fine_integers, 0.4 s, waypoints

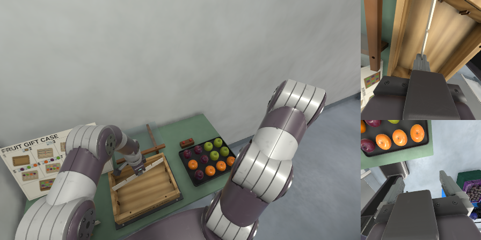R 239 -500 208, 0 0 -100, 0 -100 0, 94. L 442 5 112, 0 1 -100, -98 -21 0, 2. Base. Camera 16 -36 888, 63 -28 -72, -40 -92 0
23884,-50045,20797,-31397,0,30,9400,44244,530,11246,-24395,19700,26,222,0,0,0

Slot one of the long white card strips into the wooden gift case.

23904,-49983,20819,-31409,-1,16,9400,44303,459,8636,-23053,21322,-67,0,-1,4,1
